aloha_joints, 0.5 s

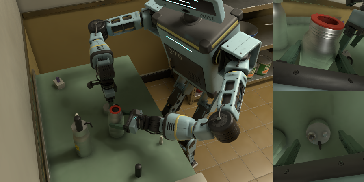R joints 102 35 -92 102 79 -84 -92, 481 -147 69, 1 0 -100, -34 -94 0, 92. L joints 101 34 -115 103 119 22 139, 536 -9 106, 50 -84 -21, -86 -52 0, 75. Torso joints 438. Base. Camera 988 685 1096, -46 -55 -70, -77 64 0
[1.769, 0.596, -2.007, 1.792, 2.073, 0.382, 2.422, 0.68, 1.777, 0.608, -1.602, 1.781, 1.376, -1.465, -1.605, 0.84, 0.438, 0.000, 0.000, 0.000]

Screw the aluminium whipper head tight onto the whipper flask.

[1.768, 0.594, -2.012, 1.788, 2.079, 0.377, 2.421, 0.57, 1.705, 0.587, -1.631, 1.729, 1.312, -1.405, -1.620, 0.84, 0.437, 0.000, 0.000, 0.000]
